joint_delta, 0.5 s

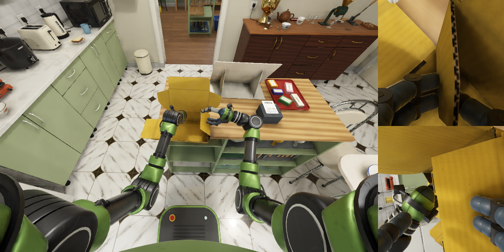R joints 12 10 98 98 -79 101, 595 -97 152, 36 80 -48, -10 -48 -87, 61, tips 0 -39 145, 12 38 146, -12 40 147. L joints -17 15 95 5 -62 134, 652 89 23, 37 28 -88, 61 -79 0, 0, tips 0 6 144, 12 -8 145, -12 -7 144. Torso joints 590. Base. Head 0 54. Camera 100 0 746, 58 0 -81, 0 -100 0

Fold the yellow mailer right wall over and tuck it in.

R534421483568551382499t500500500i500500500m500499500 L502498478507518498500t500470480i500523488m500525488 T499 B500500500
